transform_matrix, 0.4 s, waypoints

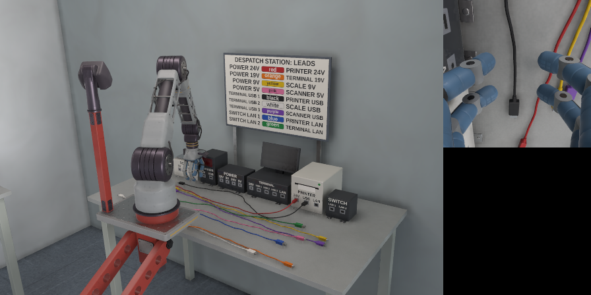R 758 188 864, 0 0 -100, -100 -1 0, 39, tips 19 -28 147, 18 28 147, -18 28 147, -18 -29 146. Base. Camera -838 -1025 1661, 79 52 -31, 54 -84 -4
matrix: 0.012 -1.000 -0.001 0.758 -1.000 -0.012 -0.005 0.188 0.005 0.001 -1.000 0.864; gripper: 0.039; thumb: 0.019 -0.028 0.147; index: 0.018 0.028 0.147; middle: -0.018 0.028 0.147; ring: -0.018 -0.029 0.146
base: 0.000 0.000 0.000

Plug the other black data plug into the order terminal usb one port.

matrix: -0.058 -0.998 0.002 0.763 -0.998 0.058 0.003 0.243 -0.003 -0.001 -1.000 0.836; gripper: 0.026; thumb: 0.019 -0.022 0.147; index: 0.018 0.021 0.147; middle: -0.018 0.021 0.147; ring: -0.018 -0.022 0.146
